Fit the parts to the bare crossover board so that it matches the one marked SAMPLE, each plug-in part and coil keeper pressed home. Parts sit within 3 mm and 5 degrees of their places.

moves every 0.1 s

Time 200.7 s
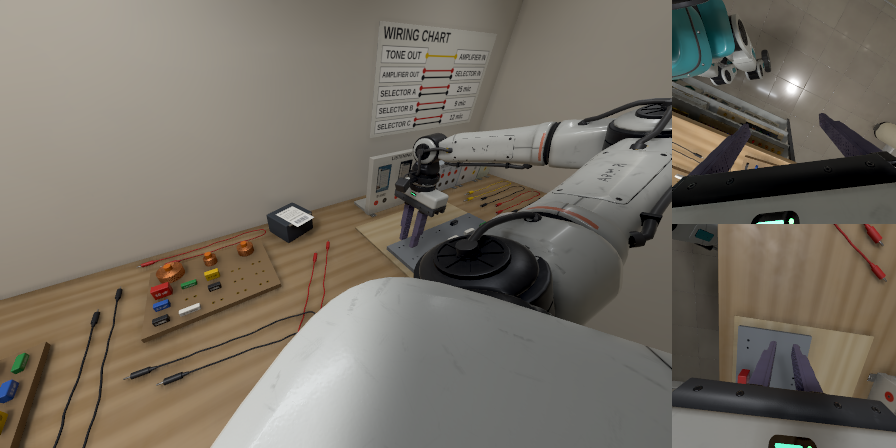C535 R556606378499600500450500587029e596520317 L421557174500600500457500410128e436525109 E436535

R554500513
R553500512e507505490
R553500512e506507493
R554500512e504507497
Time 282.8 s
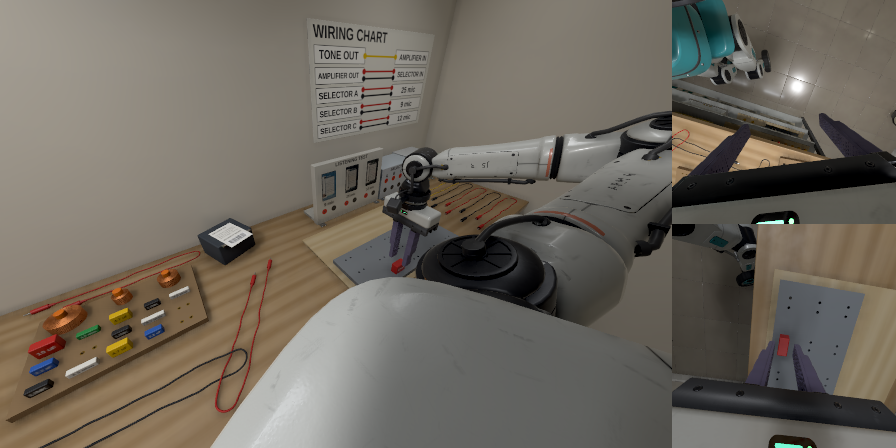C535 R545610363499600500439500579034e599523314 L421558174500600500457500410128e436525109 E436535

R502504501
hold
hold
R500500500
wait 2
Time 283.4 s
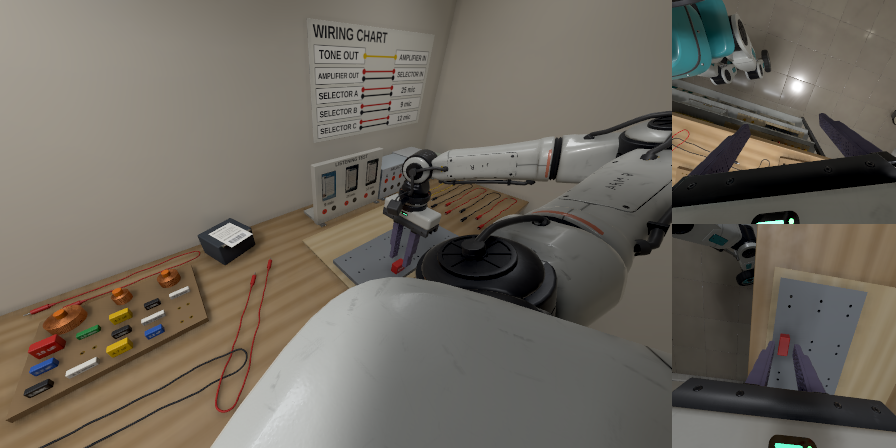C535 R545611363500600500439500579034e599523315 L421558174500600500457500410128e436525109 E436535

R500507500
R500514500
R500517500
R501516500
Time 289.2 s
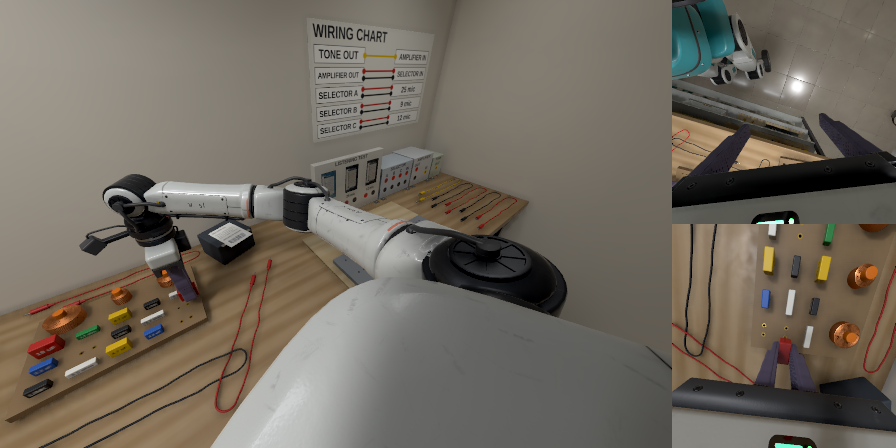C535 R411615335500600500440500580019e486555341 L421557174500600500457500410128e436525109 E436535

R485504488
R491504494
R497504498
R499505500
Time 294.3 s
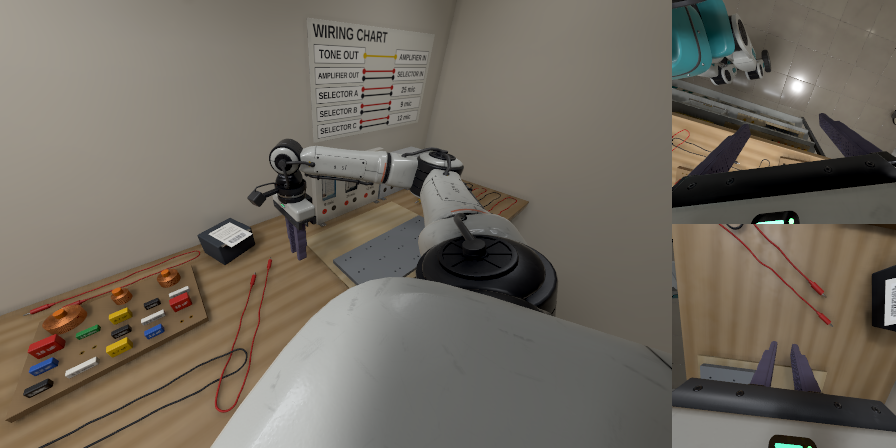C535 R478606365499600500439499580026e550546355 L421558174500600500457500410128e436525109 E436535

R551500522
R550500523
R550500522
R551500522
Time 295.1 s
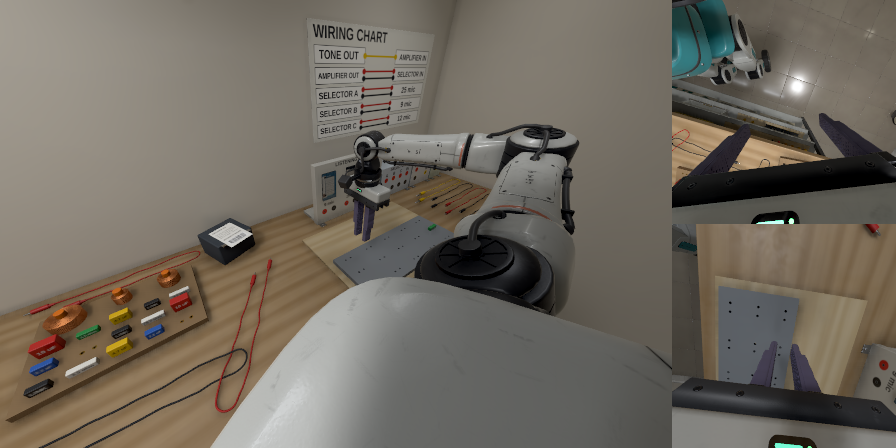C535 R523606385500600500439500580026e581532339 L421558174500600500457500410128e436525109 E436535

R551500522
R551500523
R551500523
R551500523
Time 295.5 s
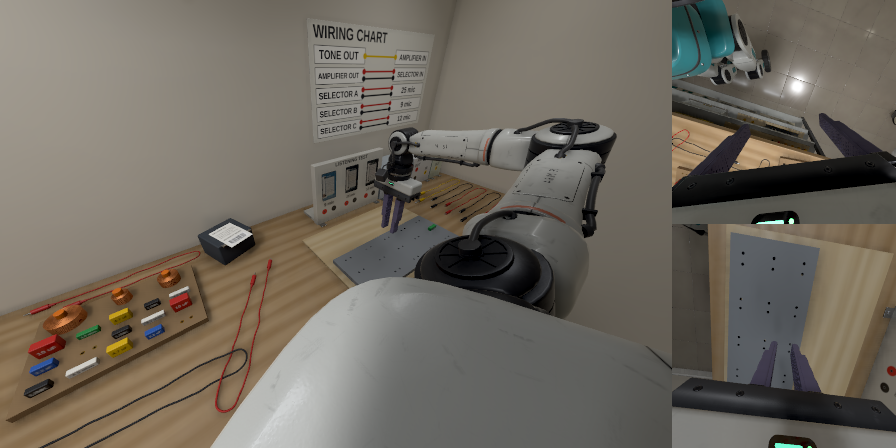C535 R545606395499600500439500580026e586528333 L421558174500600500457500410128e436525109 E436535

R550500522e505502495
R550500522e502504499
R550500522e499505503
R551501523
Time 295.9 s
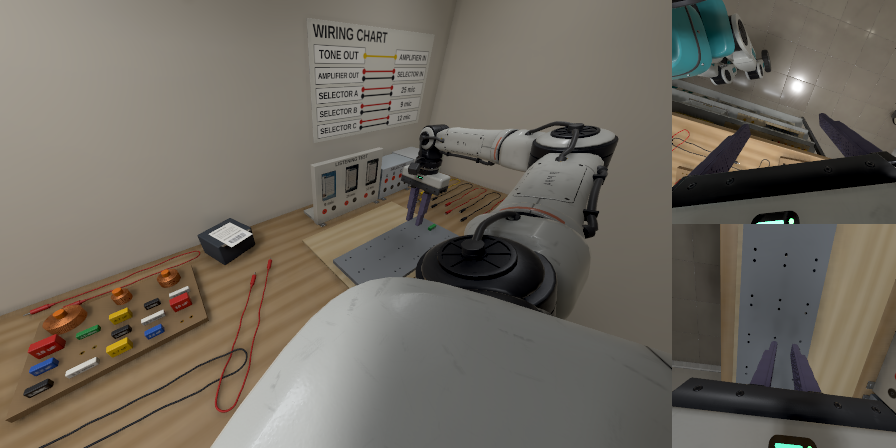C535 R568606405499600500439500580026e587530333 L421558174500600500457500410128e436525109 E436535

R549503522
R542505518
R532507515
R521508511
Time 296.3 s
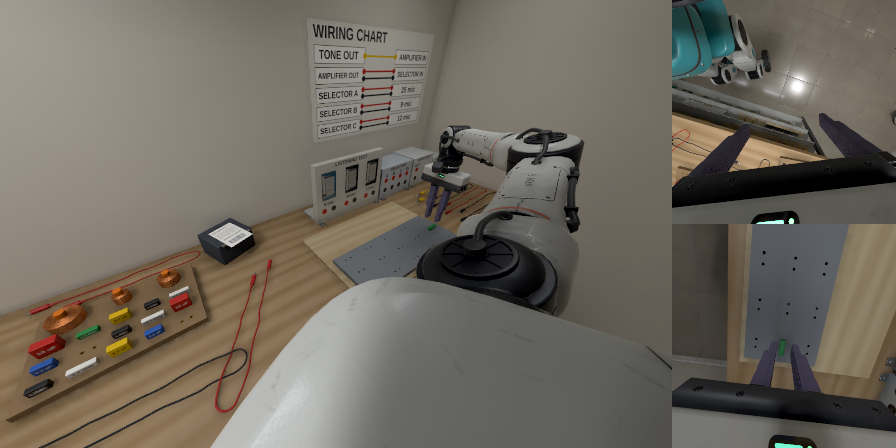C535 R585609412499600500439500580026e583533337 L421558174500600500457500410128e436525109 E436535

R512508506
R506506503
R501504501
R500502500
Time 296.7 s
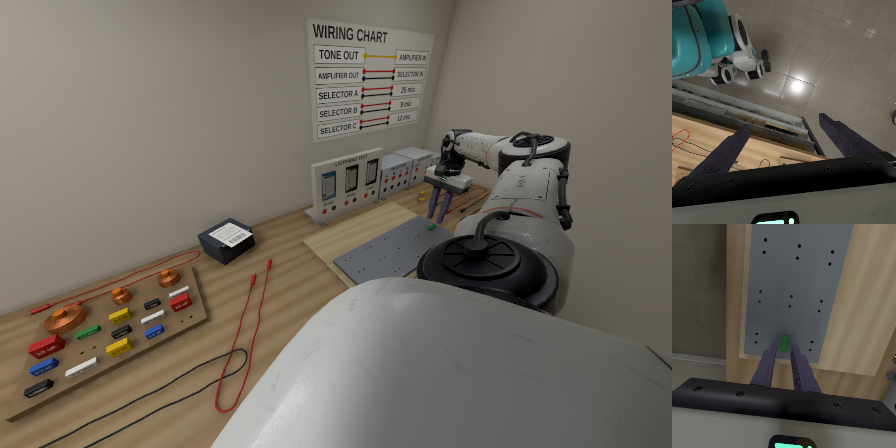C535 R587611414500600500439500579026e581535339 L421558174500600500457500410128e436525109 E436535

hold
hold
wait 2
R500507500
R500514500
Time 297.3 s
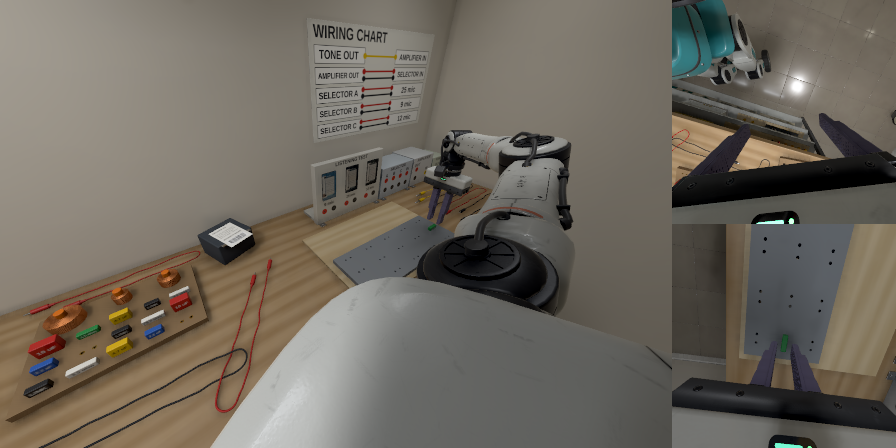C535 R587612413500600500439500580026e581535339 L421558174500600500457500410128e436525109 E436535

R499517501
R500516501
R500511500
R500506500
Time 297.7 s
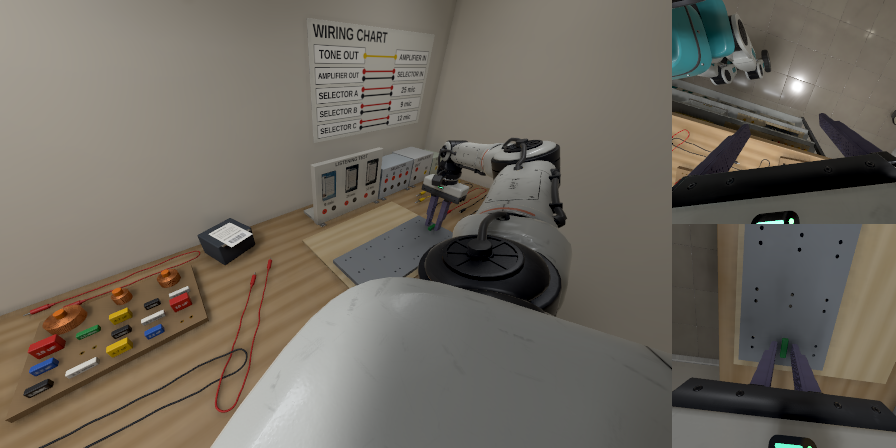C535 R587619414500600500439500580026e580537340 L421558174500600500457500410128e436525109 E436535

hold
hold
R500500500500500500474
hold
hold
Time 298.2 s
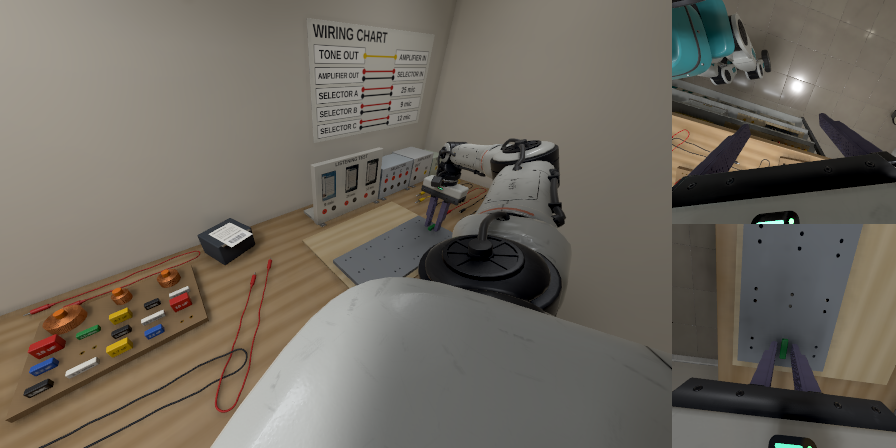C535 R587619414500600500439500580024e580537340 L421558174500600500457500410128e436525109 E436535

hold
hold
hold
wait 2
R500493500
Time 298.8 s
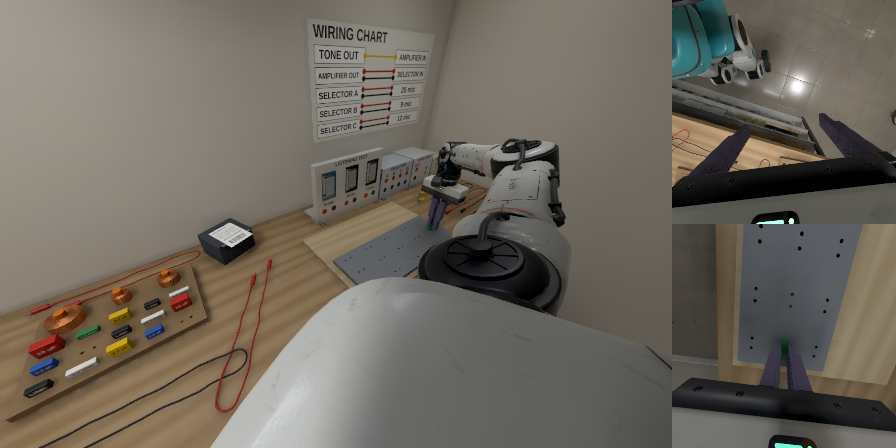C535 R587619414500600500439500580011e580537340 L421558174500600500457500410128e436525109 E436535

R499485499
R496476497
R489469494e510492491
R475471488e513488487
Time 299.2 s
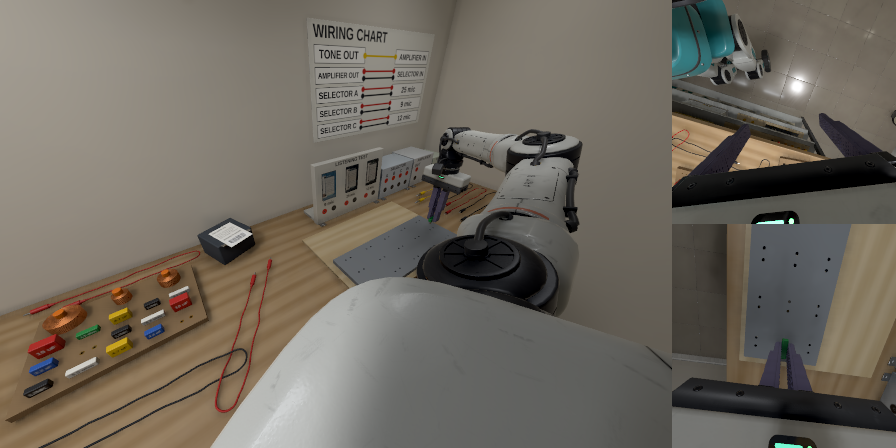C535 R583607412500600501439500580011e583533337 L421558174500600500457500410128e436525109 E436535

R462477482e514486484
R455487477e512489486
R452495475e508492490
R451499475e504495495
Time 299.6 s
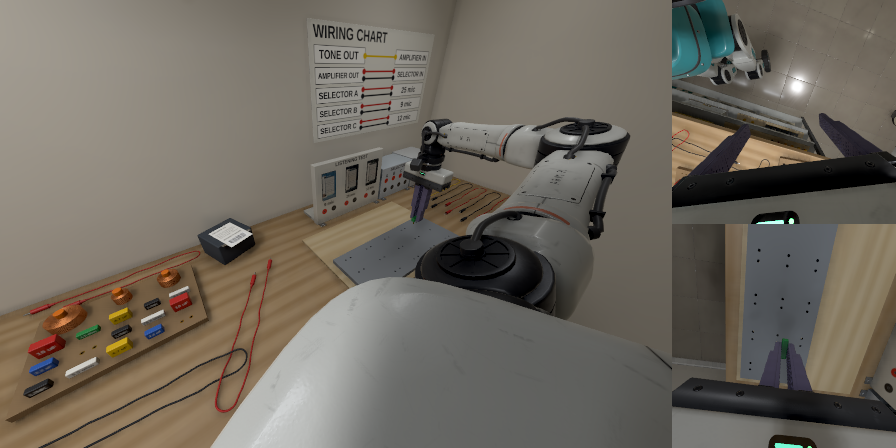C535 R563602402501600501439500580011e588528331 L421558174500600500457500410128e436525109 E436535

R450500476e502498497
R450501476
R450501475
R451501475
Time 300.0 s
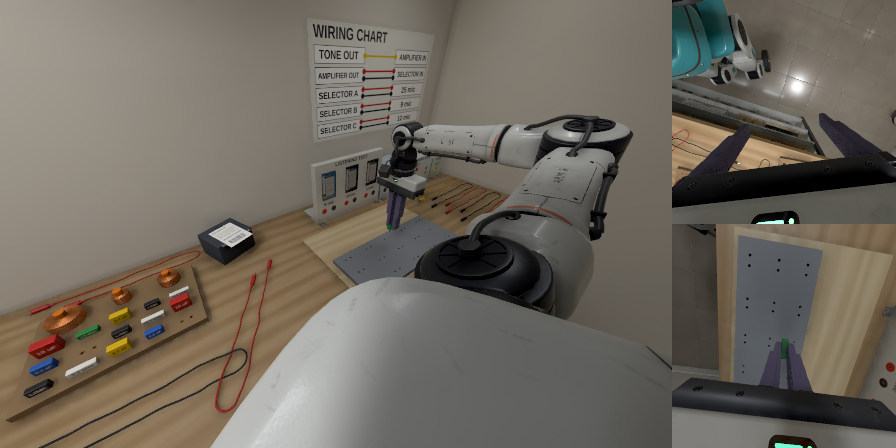C535 R542602391500600501439500580011e588527331 L421558174500600500457500410128e436525109 E436535

R451501476
R451500476
R452500476e487510515
R452500475
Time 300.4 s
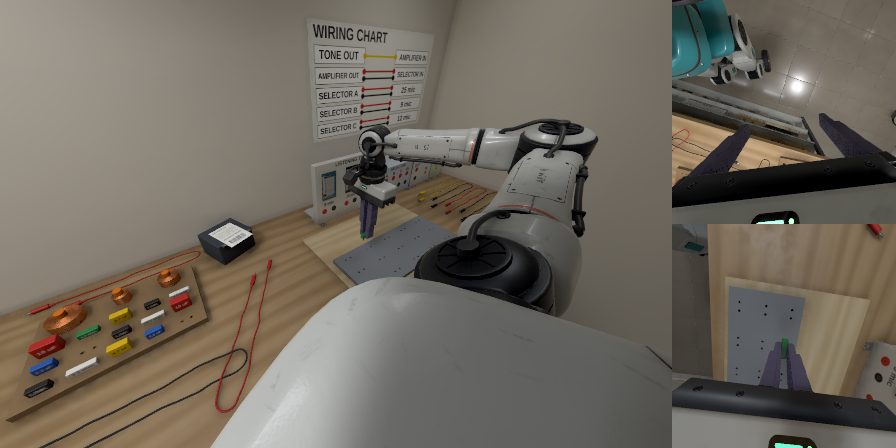C535 R520603380500600501439500580011e583529336 L421558174500600500457500410128e436525109 E436535

R451500476
R451501476
R451501476
R452500475
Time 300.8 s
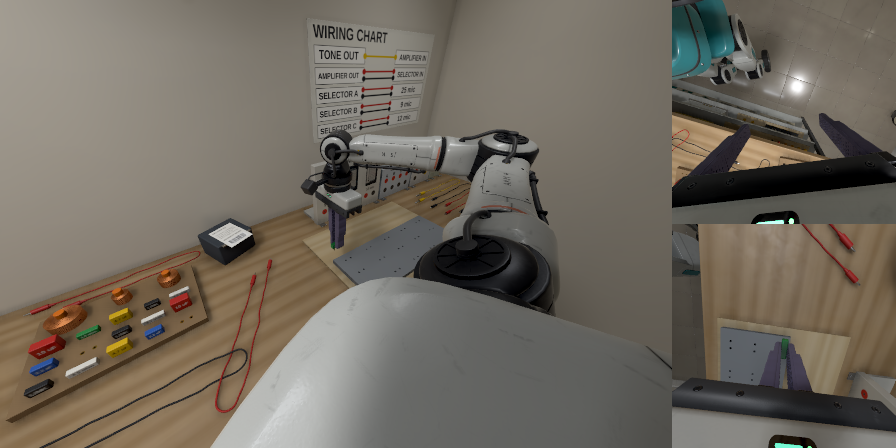C535 R499603369500600500439500580011e572535345 L421558174500600500457500410128e436525109 E436535

R452500475
R452500476
R451500477
R451500476
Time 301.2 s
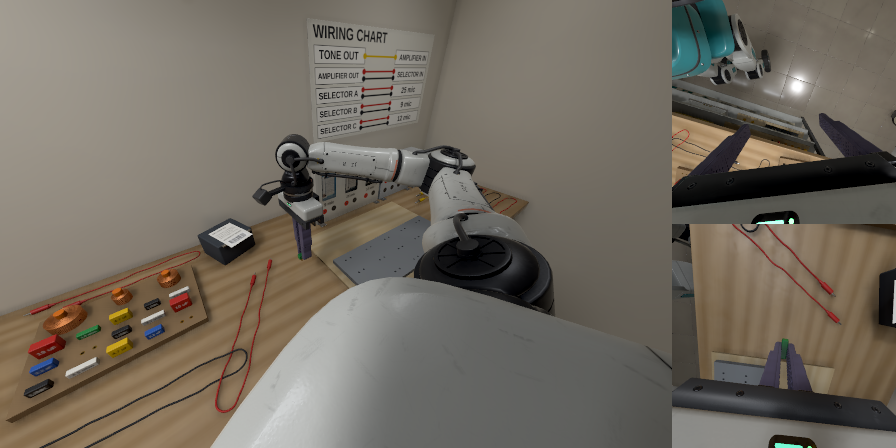C535 R477603358500600500439500580011e554544354 L421558174500600500457500410128e436525109 E436535

R451500475
R452500476
R452500476e447512502
R452500476e449507499
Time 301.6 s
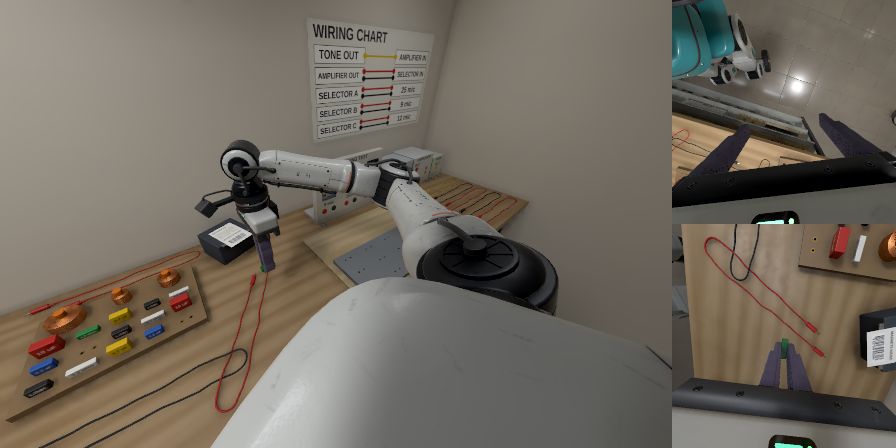C535 R456603347500600500440500580011e531552356 L421558174500600500457500410128e436525109 E436535

R451500476
R451500476
R452502476e453497489
R452506476e455495486
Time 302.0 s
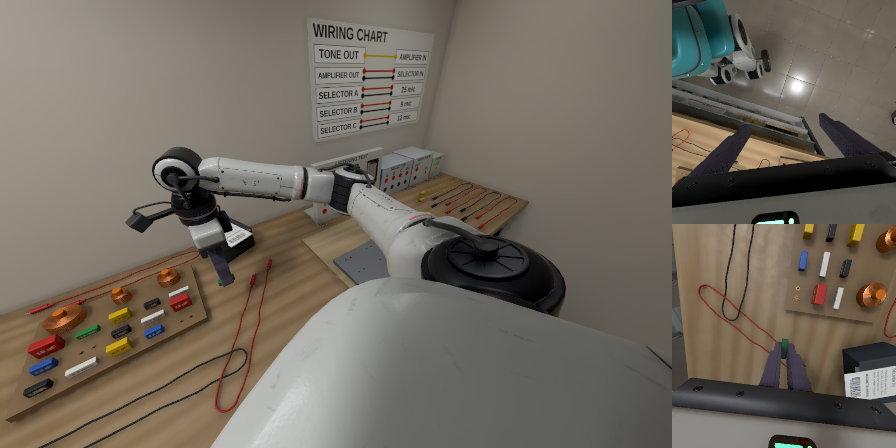C535 R435603336501600500440500580011e508553353 L421557174500600500457500410128e436525109 E436535

R454510478
R464516482
R476521488
R487520494
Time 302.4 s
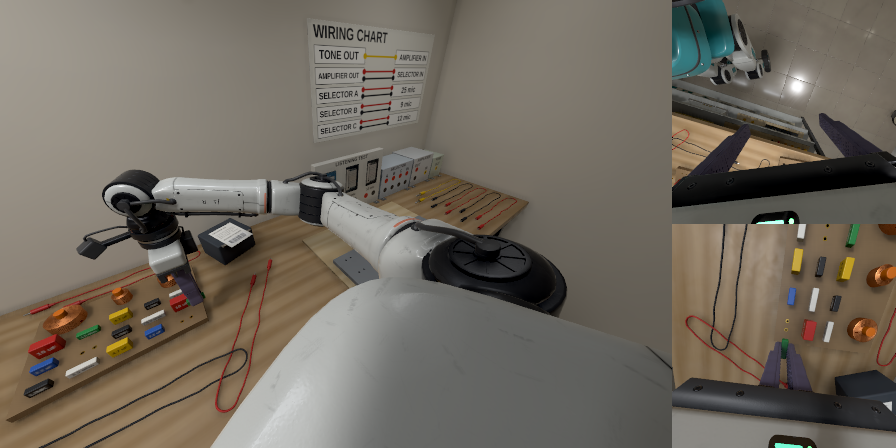C535 R421611329500600500439500580011e493554346 L421558174500600500457500410128e436525109 E436535

R495515498
R499509499
R500505500
hold
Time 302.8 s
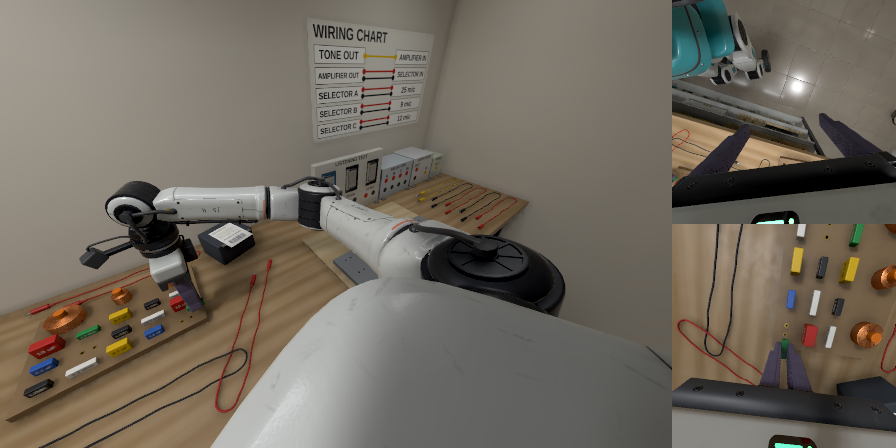C535 R420614329500600500439500580011e493556345 L421558174500600500457500410128e436525109 E436535

hold
R500500500
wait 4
R491501493
R484503487
R486504489
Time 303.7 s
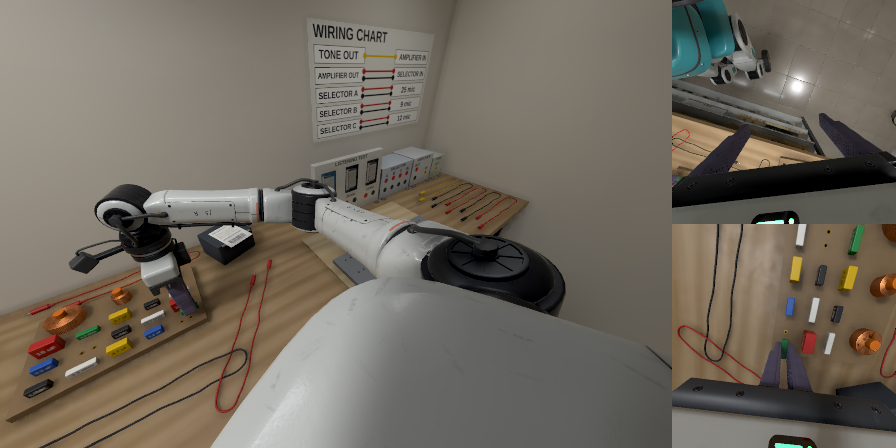C535 R416615326500600500439500580011e489557342 L421558174500600500457500410128e436525109 E436535

R492503494
R497504497
R499505500
R500505500
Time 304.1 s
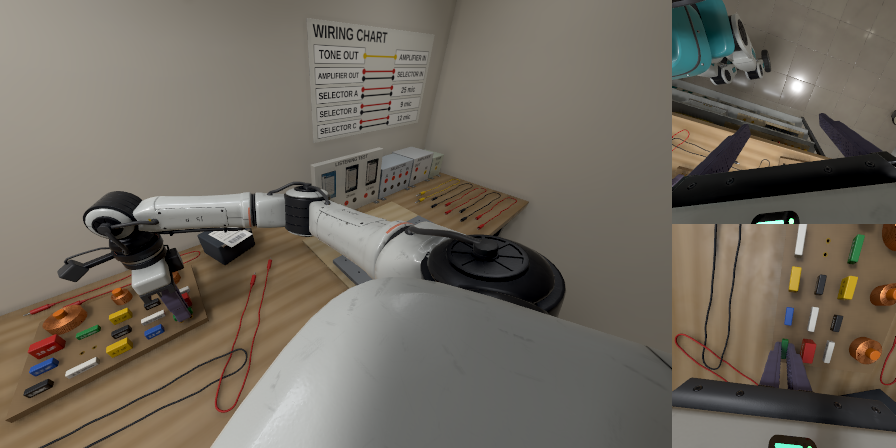C535 R414617324500600500439500580011e487557341 L421558174500600500457500410128e436525109 E436535

R500505500
R500506500
R500506500
R500505500
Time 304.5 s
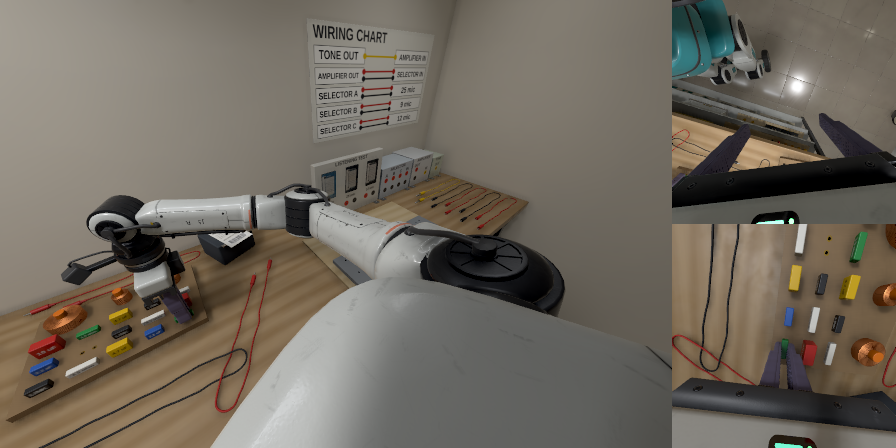C535 R414619324500600500439500580011e487558341 L421558174500600500457500410128e436525109 E436535

hold
hold
R500508500
R500514500
R500517500
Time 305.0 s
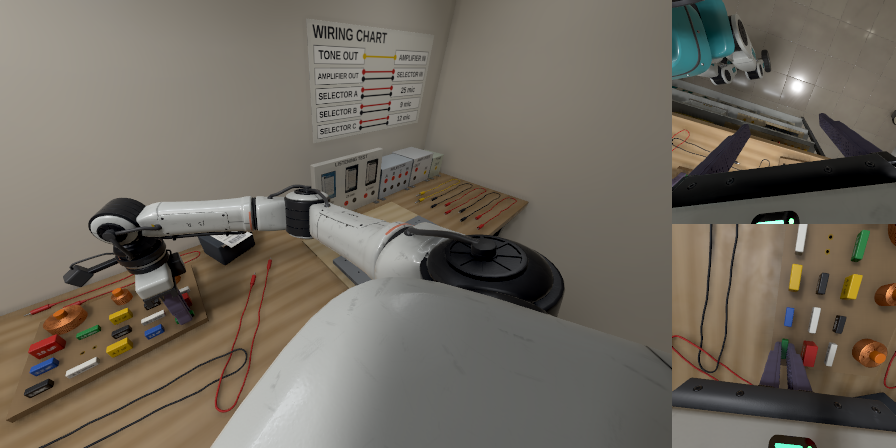C535 R414620324500600500439499580011e487559341 L421558174500600500457500410128e436525109 E436535

R500517500
R501518500
hold
hold
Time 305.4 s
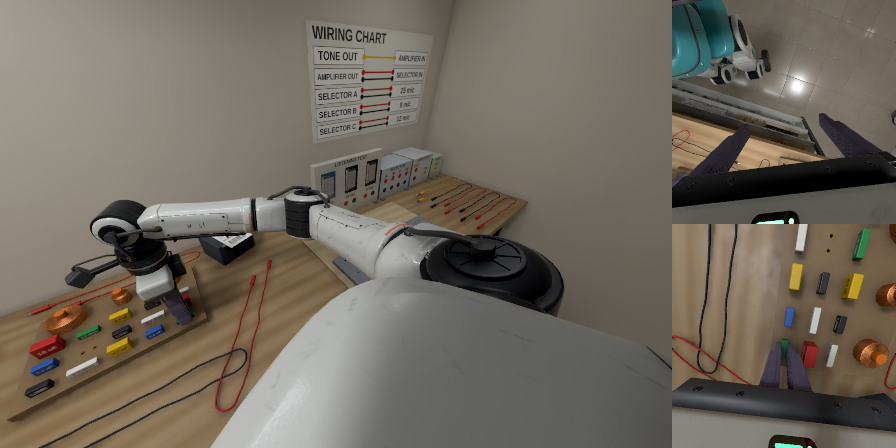C535 R413620325499600500439499580011e486559341 L421558174500600500457500410128e435525109 E436535

R500509500
R500500500
R500498500
hold
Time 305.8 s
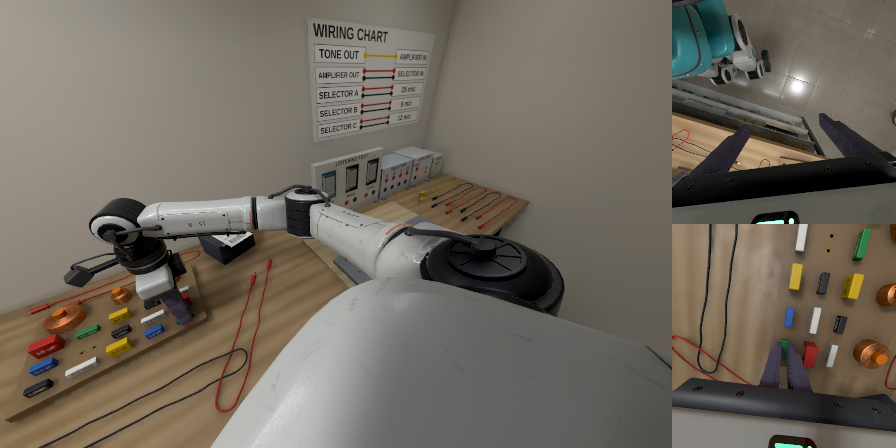C535 R414620324500600500439500580011e487558341 L421558174500600500457500410128e436525109 E436535

hold
hold
R500498500500500500510
R500498500500500500509
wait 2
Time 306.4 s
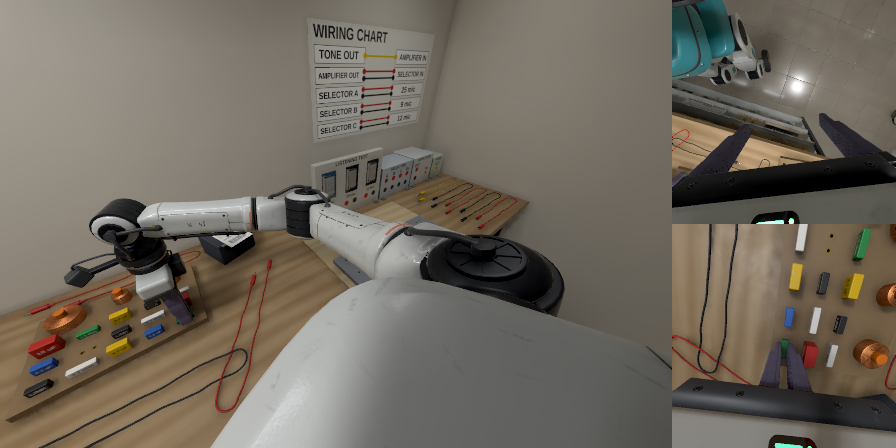C535 R414620324500600500439500579012e487558341 L421558174500600500457500410128e436525109 E436535

hold
hold
hold
hold
R500494500
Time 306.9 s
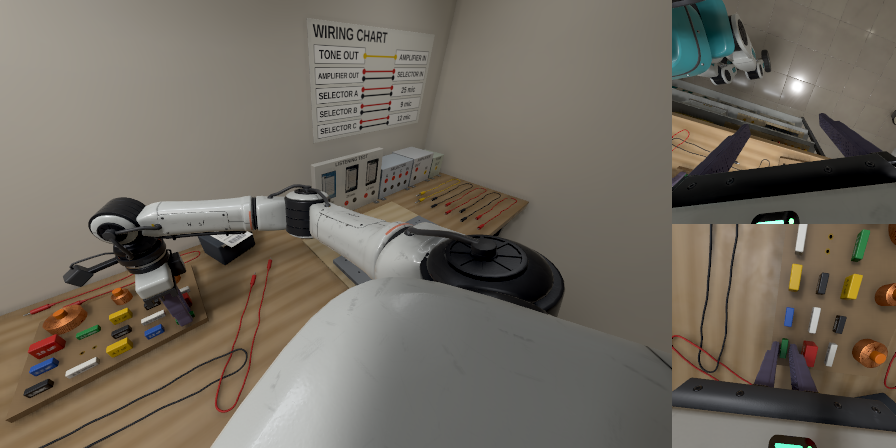C535 R414619324500600500439500580020e487558341 L421558174500600500457500410128e436525109 E436535

R501485500
R503474501
R507467504500500500540
R515461508500500500540
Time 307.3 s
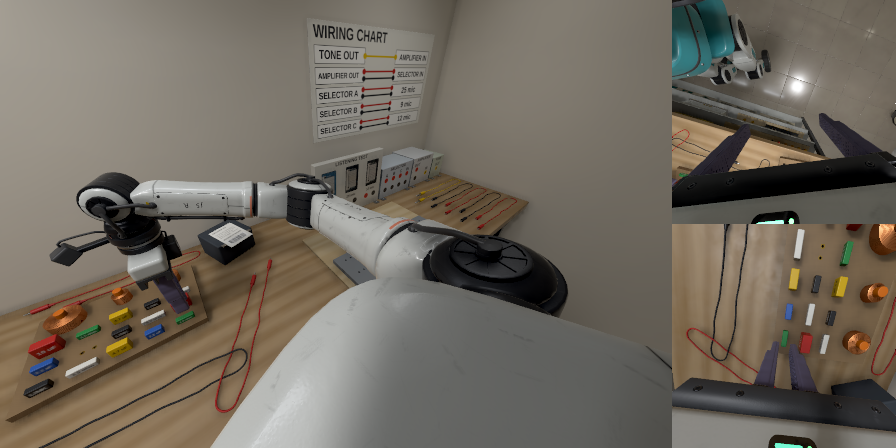C535 R416607325499600500439499579020e488554342 L421558174500600500457500410128e436525109 E436535

R525461512500500499540e519478515
R533466516500500499540e528473519
R539472519500500500540e537476520 Le500501500
R543479521499500500540e540487518
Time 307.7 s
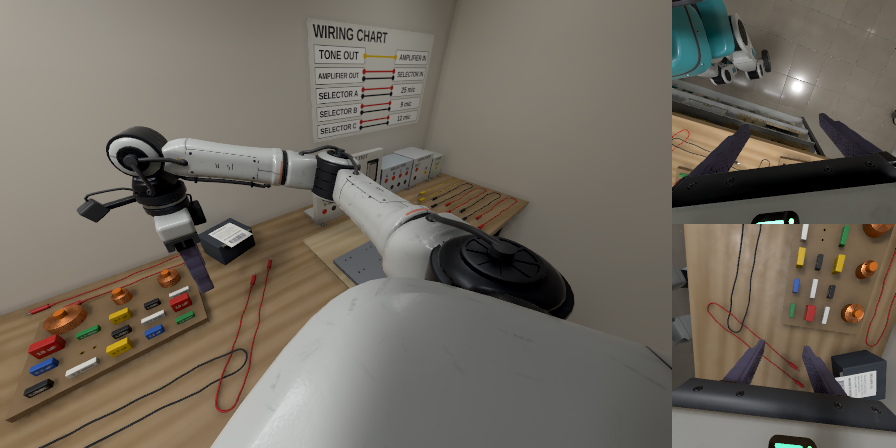C535 R432592333499600501439499579081e500544350 L421558174500600500457500410128e436525109 E436535

R545484521499500499540e541494515
R546488522500500499536e543495512
R546490523
R547493523
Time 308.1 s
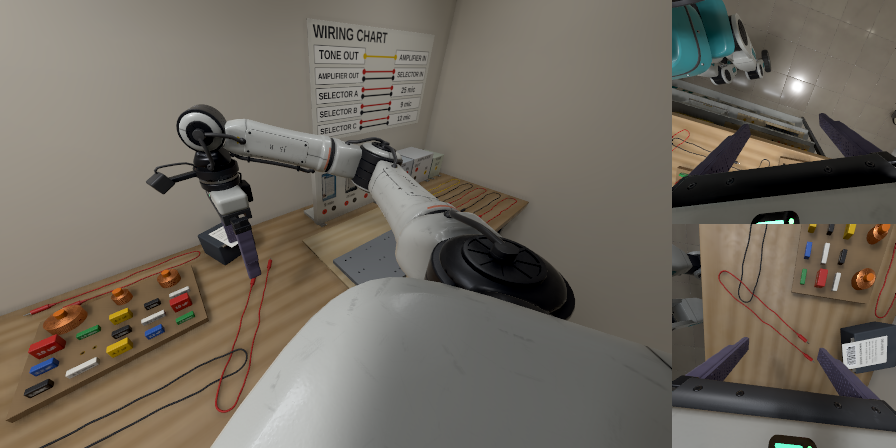C535 R452587343499600501439499579128e520542356 L421558174500600500457500410128e436525109 E436535

R546496522
R542497520
R536498518
R526499513
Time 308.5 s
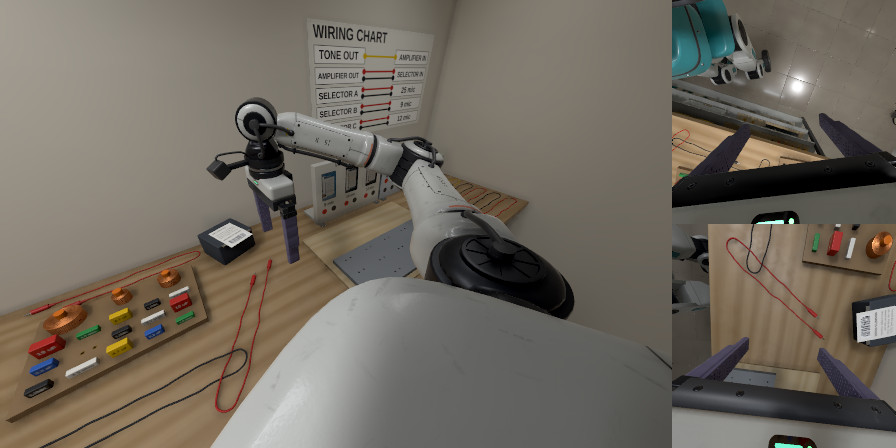C535 R469586351499600500439499579128e539541357 L421558174500600500457500410128e436525109 E436535

R517500509
R509501504
hold
hold
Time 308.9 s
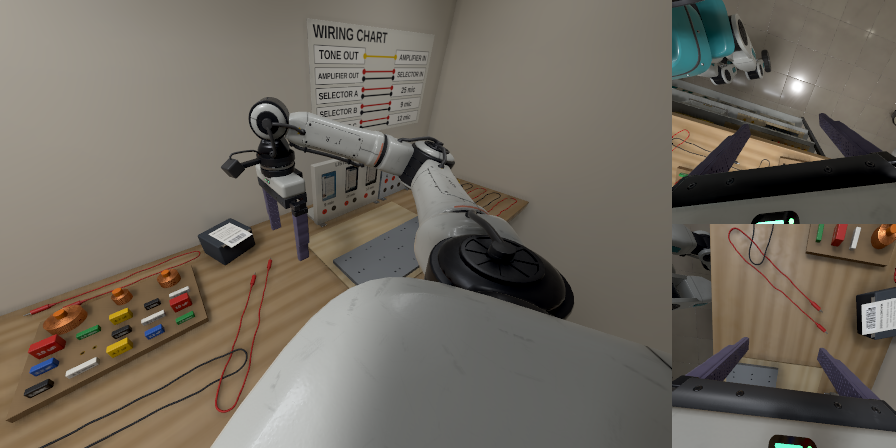C535 R472586353500600500439499579128e544541356 L421558174500600500457500410128e436525109 E436535

hold
hold
hold
hold
